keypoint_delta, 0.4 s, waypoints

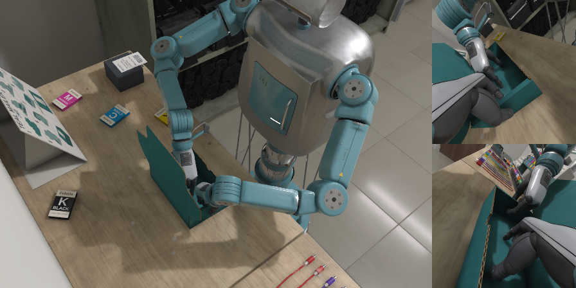R -27 1152 769, -1 100 -1, 18 0 -98, 52, tips 14 0 125, 15 89 128, 6 45 63. L 35 1126 664, 7 99 -11, 65 -13 -75, 0, tips 15 -33 123, 17 -52 121, 7 -45 58. Base. Camera 1169, 4 77 63, 100 -5 0

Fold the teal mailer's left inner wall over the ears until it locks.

R498516502503500488498501516t502507501i501497500m500500500 L496522503509498496515498489t502484494i501506499m500500505 B500500500
